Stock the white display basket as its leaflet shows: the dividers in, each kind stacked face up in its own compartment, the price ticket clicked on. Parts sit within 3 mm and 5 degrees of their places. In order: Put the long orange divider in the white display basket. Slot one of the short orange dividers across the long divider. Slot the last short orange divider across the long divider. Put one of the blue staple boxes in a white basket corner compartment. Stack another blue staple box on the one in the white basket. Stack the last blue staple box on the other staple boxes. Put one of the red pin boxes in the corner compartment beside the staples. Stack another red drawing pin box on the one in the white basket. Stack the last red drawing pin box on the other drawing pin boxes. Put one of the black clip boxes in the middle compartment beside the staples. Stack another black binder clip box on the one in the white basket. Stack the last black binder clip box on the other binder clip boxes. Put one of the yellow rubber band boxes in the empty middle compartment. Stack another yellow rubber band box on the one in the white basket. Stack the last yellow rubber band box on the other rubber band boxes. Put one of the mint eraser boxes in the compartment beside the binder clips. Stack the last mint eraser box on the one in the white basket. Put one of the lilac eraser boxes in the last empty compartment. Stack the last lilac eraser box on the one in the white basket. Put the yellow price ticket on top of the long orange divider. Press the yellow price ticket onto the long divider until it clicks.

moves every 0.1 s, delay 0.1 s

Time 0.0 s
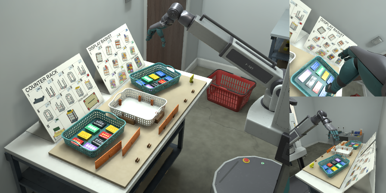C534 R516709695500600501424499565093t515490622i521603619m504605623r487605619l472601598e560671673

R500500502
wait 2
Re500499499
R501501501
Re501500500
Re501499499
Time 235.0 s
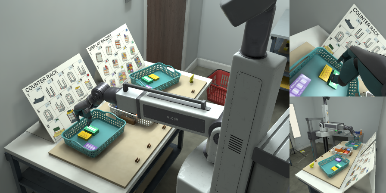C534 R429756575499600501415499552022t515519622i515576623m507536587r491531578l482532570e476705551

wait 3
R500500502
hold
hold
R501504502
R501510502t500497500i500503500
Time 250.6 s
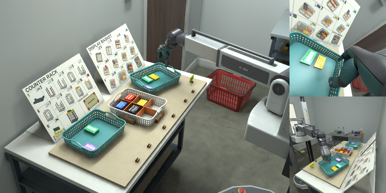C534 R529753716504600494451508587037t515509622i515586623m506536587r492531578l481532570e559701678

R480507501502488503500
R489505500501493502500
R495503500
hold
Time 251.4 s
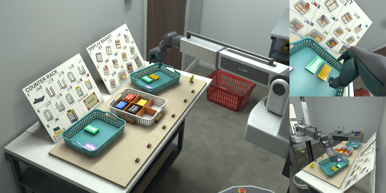C534 R517756716501600498431502572037t515509622i515586623m506536587r492531578l481532570e554705681

hold
hold
hold
R501500501
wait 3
R500506500
R499514499
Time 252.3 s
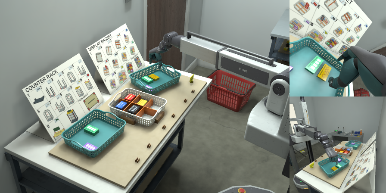C534 R517756716501600498431502572037t515509622i515586623m506536587r492531578l481532570e555705681

R499524498
R499532497
R500535498
R500532499
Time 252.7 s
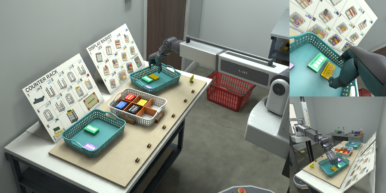C534 R517764716501600498431502572037t515509622i515586623m506536587r492531578l481532570e554713680

R500523500
R500514501
R500507501
hold
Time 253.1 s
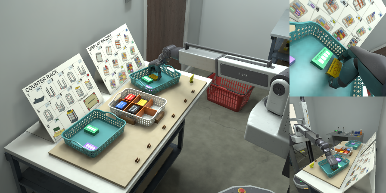C534 R517776715501600498431502572037t515509622i515586623m506536587r492531578l481532570e554722680

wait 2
Rt500503500i500496500
Rt500504500i500494500
Ri500495500
Rt500501500i500496500
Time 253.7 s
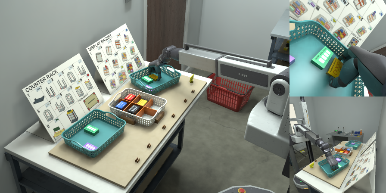C534 R516777715501600498431502572034t515510622i515583623m506536587r492531578l481532570e554723680

Rt500508499i500490500m500499497r500499498l501500499
Rt501514499i501485500m501498496r500499496l502499496
Rt501516498i501484499m501498496
Rt501517498i502482499m500498496r500499496l502499496
Rm500498496r500499496l502500496
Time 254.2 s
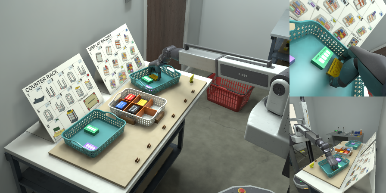C534 R516777715501600499431502572032t515511622i515581623m507534583r492530575l483531567e554723680

Rm500498496r500499496l501499496
Rm500499496r500499496l501499496
R500497500m500499496r500499496l500499496
R500491500m500499496r500499496
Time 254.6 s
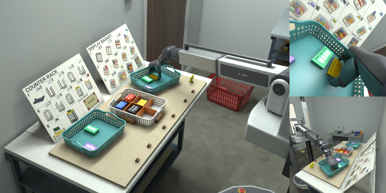C534 R517777715501600498431502572030t515511622i515581623m507532579r492529571l484530562e554722680

R500480501m500499496r500499496
R500467501m500500496r500500496l501501498
R500460499
R500460497500501500500
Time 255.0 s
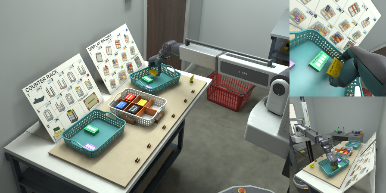C534 R516769715501600499431502572030t515511622i515581623m507531574r492528567l483530558e554715680

R497467487499506499500m500501498r500500497l500501500
R493478473498514498500
R490488461498520498500
R489496453498523498500
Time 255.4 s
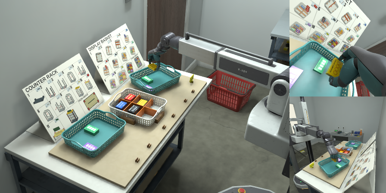C534 R515754707502600497442504581030t515511622i515581623m507532571r492528565l483531557e551703673

R488500450497524498500
R488501449497525498500
R488502449497525498500
R488502449496525499500
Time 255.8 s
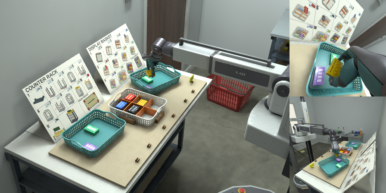C534 R509754685502600492475508597030t515511622i515581623m507533571r492528564l483531557e541701651

R488502449496525499500
R488501449496525499500
R488502449496525500500
R489502450496524500500
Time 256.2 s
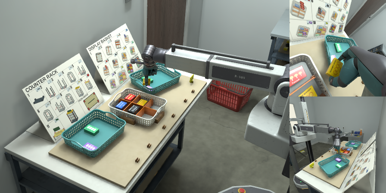C534 R504754662498599487512513598030t515511622i515581623m507533571r492528564l483531557e529700632

R490503455496522500500
R491504462496519500500
R493504472497514500500
R496504482498509500500
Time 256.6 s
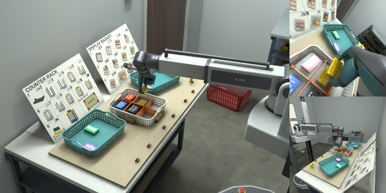C534 R500755644492598484541518589030t515511622i515581623m507533571r492528564l483531557e520700618

R498503491498505500500
R499501497
hold
Rt502517498i501483499m500500499
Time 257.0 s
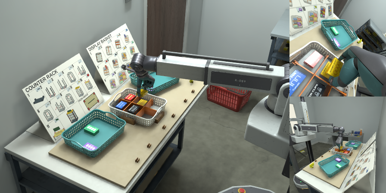C534 R499756640491598483547519586030t515511622i515581623m507533571r492528564l483531557e517701614

hold
hold
R500506501
R500513501501501501500
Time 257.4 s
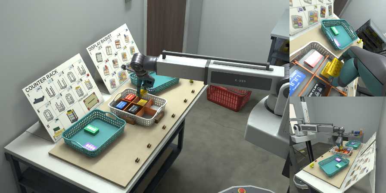C534 R499756640491598483547519586030t516511622i515580623m507533570r492528564l483531557e517701614

R500521501
R501525501
R500521501
R500513501
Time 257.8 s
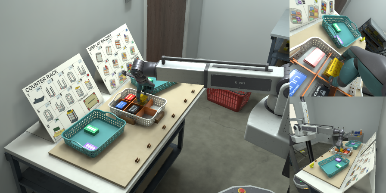C534 R498766640490598484547519586030t516511622i515580623m507533570r492528564l483531557e517708614

R501506501
hold
R500500501
hold
Rt501513498i501487499
Rt500504500i500496500r500500499
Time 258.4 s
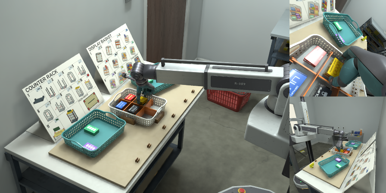C534 R498768640490598484548519586030t516511622i515580623m507533570r492528564l483531557e517711614

R501501501t500499500i500501500r500501500
Rr499500500
R500501501t500499500i501500500r500499500
R500501501t500499500i501500500r500500499
R500501501t500498500i500502500r500500499
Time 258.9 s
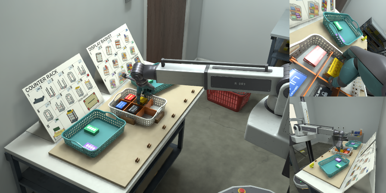C534 R498769640490598484548519586033t516509623i515583623m507533570r492528565l483531557e517712614

Rt500497500
R500501501
Rt500497500
Rt500497500
R500500501t500496500
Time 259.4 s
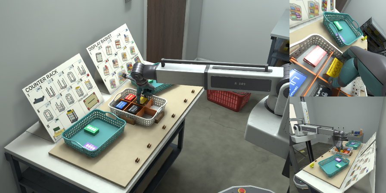C534 R498769640490598484548519586035t516509622i515585623m507533570r492528565l483531557e517712614

R500499500
hold
R500499501
R500499501t500495500
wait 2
R500494501
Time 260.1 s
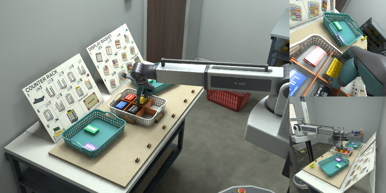C534 R498768640490598484548519586036t516508622i515585623m507533570r492528565l483531557e517712614

R501486502
R501474502t500498500m500500502r500500501l500500501
R499466500500498500500t500503500i500501500m500501508r500500503l500499505
R493468494500489499500t500504500m500501511r499502509l499500509
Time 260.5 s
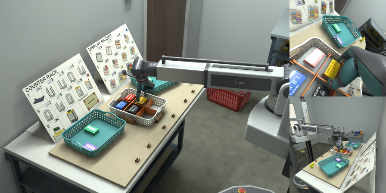C534 R499762640490598484547519586039t516504622i515585623m507533570r492528565l483531557e517706614

R486476488501479497500t499504500m500502511l500500505
R478487481501468496500m500503508r499501505l500502508
R473496475502460496500m500503506r500501503l500501506
R472499473503457497500r500501503l500501506
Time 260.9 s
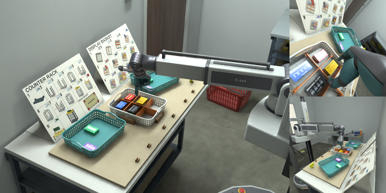C534 R493752634499599483521517596037t515508622i515586623m507535583r492530574l483531565e515698608

R472500473503456497500r500501503
R471501472503456498500
R471501472503456499500
R472501471504456500500
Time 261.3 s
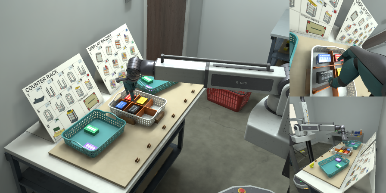C534 R481752623513599493458512590037t515509622i515586623m507536586r492531578l482532570e514698598

R473502471504456500500
R473502471504455501500
R473501472504455502500
R474501472504456503500
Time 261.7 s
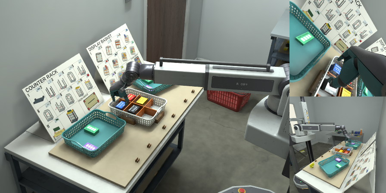C534 R468752610515599509411509545037t515509622i515586623m507536586r492531579l482532570e512699592

R474502472503456504500
R475502473502456504500
R475501474501456504500
R475501474501456505500
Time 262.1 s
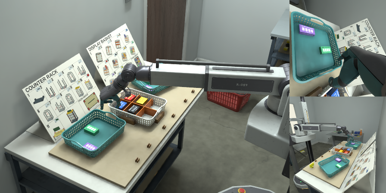C534 R456752598501598522402505481037t515509622i515586623m507536586r492531579l482532570e507701592

R475503476500458505500
R478506480499463505500
R482507484498470504500
R489507489498480503500
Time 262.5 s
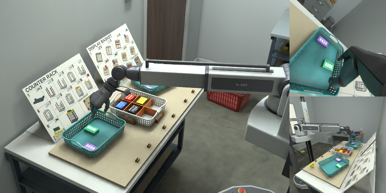C534 R445754587482596519430501428037t515509622i515586623m507536586r492531579l482532570e496703596

R494506493499488502500
R497504497499494500500
hold
hold
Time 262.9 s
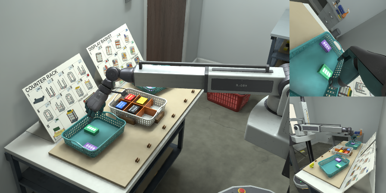C534 R441756583476596514447499415037t515509622i515586623m507536586r492531579l482532570e490706598

hold
hold
R500504501t500502499i500496500
R500510501t500506499i500494500
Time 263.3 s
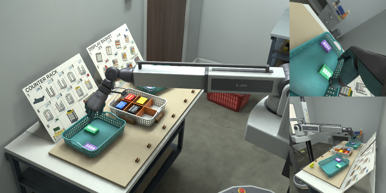C534 R441756584476596513447498415037t515509622i515586623m507536586r492531579l482532570e489706598

R500514500t500509500
R499516500t500508500i500494500
R499517500t500499500i500495500r500500499
R500517500t500494500i500498500
